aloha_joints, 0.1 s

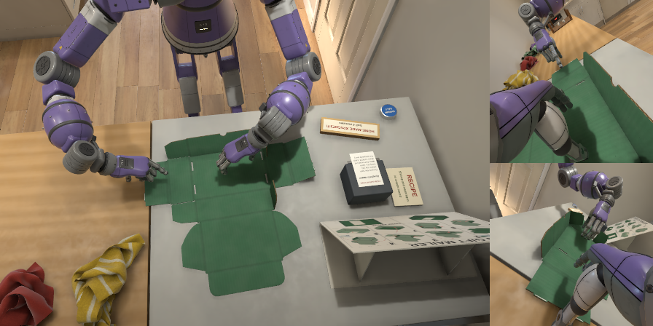R joints 54 56 -36 87 104 -74 -77, 451 -261 49, 1 11 -99, 7 99 12, 72, tips 15 -13 123, 15 105 124, 6 44 75, -10 40 66. L joints 57 21 -36 96 63 -84 -44, 463 25 57, 0 0 -100, -7 100 0, 75, tips 15 -2 124, 20 -91 125, 4 -92 125, -12 -92 122. Torso joints 445. Base. Camera 963 -50 1030, -45 9 -89, 21 98 -1
[1.000, 0.366, -0.624, 1.682, 1.103, -1.471, -0.767, 0.78, 0.015, -0.002, 0.124, 0.020, -0.091, 0.125, 0.004, -0.092, 0.125, -0.012, -0.092, 0.122, 0.946, 0.985, -0.629, 1.516, 1.810, -1.290, -1.347, 0.75, 0.015, -0.013, 0.123, 0.015, 0.105, 0.124, 0.006, 0.044, 0.075, -0.010, 0.040, 0.066, 0.445, 0.000, 0.000, 0.000]

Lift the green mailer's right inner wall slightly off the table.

[0.985, 0.365, -0.629, 1.663, 1.096, -1.449, -0.789, 0.78, 0.015, -0.001, 0.124, 0.020, -0.092, 0.125, 0.004, -0.092, 0.125, -0.012, -0.092, 0.122, 0.942, 0.979, -0.631, 1.505, 1.806, -1.286, -1.357, 0.61, 0.015, -0.003, 0.125, 0.015, 0.091, 0.124, 0.006, 0.043, 0.075, -0.010, 0.040, 0.066, 0.445, 0.000, 0.000, 0.000]
